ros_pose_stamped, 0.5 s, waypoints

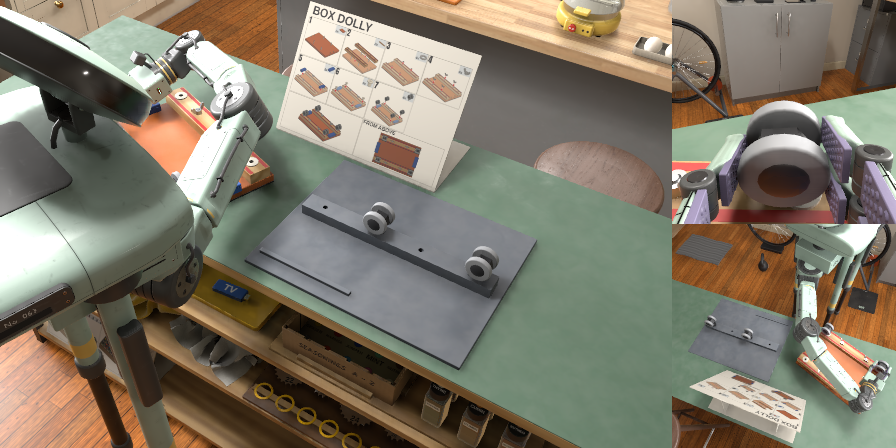R 410 542 963, -94 8 -33, 8 100 3, 48. Base. Camera -90 -764 1894, 49 53 -69, 75 -66 2
pose: {position: {x: 0.4097, y: 0.5417, z: 0.9634}, orientation: {x: -0.022, y: -0.816, z: -0.035, w: 0.576}}
gripper: {position: 0.0484}
base: {forward: 0.0000, left: 0.0000, turn_left: 0.000}

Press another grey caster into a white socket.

pose: {position: {x: 0.4105, y: 0.5426, z: 0.9676}, orientation: {x: -0.025, y: -0.820, z: -0.032, w: 0.571}}
gripper: {position: 0.0345}
base: {forward: -0.0006, left: 0.0002, turn_left: 0.000}
